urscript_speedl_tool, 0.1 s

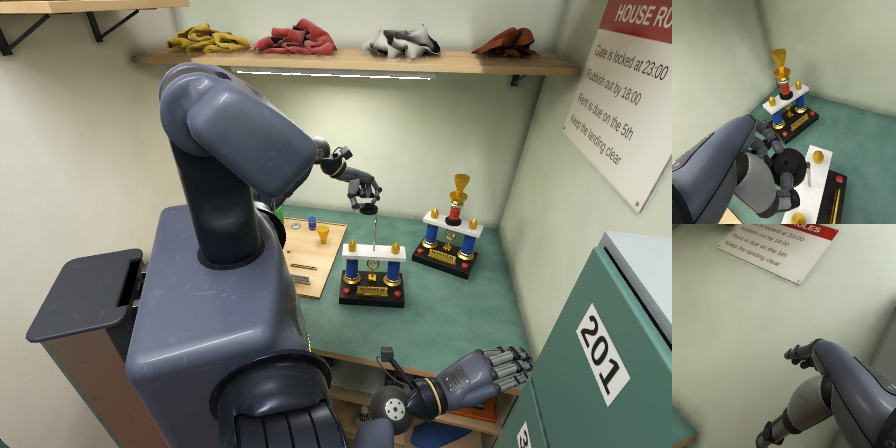R 294 589 379, 81 54 22, 52 -84 14, 96, tips 15 -12 123, 21 106 124, 4 106 125, -13 107 122, -28 104 102. L 89 511 858, 27 90 -35, -79 0 -61, 16, tips 17 -25 106, 17 -67 108, 6 -44 65, -10 -42 58, -21 -40 53. Base. Camera 1602, -1 55 83, 100 1 0

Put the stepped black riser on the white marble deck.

speedl(in_tool([0.000, 0.000, 0.000, 0.00, 0.00, 0.00]), a=5) # right
rq_move(0) # right
set_thumb([0.000, 0.000, 0.000]) # right
set_index([0.000, 0.000, 0.000]) # right
set_middle([0.000, 0.000, 0.000]) # right
set_ring([0.000, 0.000, 0.000]) # right
set_little([0.000, 0.000, 0.000]) # right
speedl(in_tool([0.065, 0.008, 0.050, 0.07, 0.02, 0.03]), a=5) # left
rq_move(220) # left
set_thumb([0.000, 0.000, 0.000]) # left
set_index([0.000, 0.000, 0.000]) # left
set_middle([0.000, 0.000, 0.000]) # left
set_ring([0.000, 0.000, 0.000]) # left
set_little([0.000, 0.000, 0.000]) # left
set_base([0.000, 0.000, 0.00])
